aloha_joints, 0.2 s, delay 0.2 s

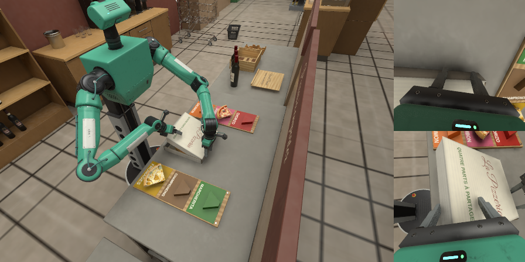R joints 39 49 -75 133 -134 56 -14, 380 -64 127, 18 57 -80, 98 -1 21, 91. L joints 56 7 -75 69 -120 78 57, 617 -64 43, 1 -17 -99, -1 -99 17, 56. Torso joints 790. Base. Camera 916 -741 984, -34 62 -71, 90 43 -5
[0.984, 0.118, -1.310, 1.203, -2.094, 1.364, 0.999, 0.51, 0.683, 0.862, -1.308, 2.322, -2.345, 0.977, -0.242, 0.83, 0.790, 0.000, 0.000, 0.000]

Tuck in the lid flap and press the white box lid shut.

[0.982, 0.118, -1.310, 1.205, -2.087, 1.369, 0.996, 0.51, 0.682, 0.857, -1.312, 2.279, -2.319, 0.954, -0.271, 0.82, 0.790, 0.000, 0.000, 0.000]
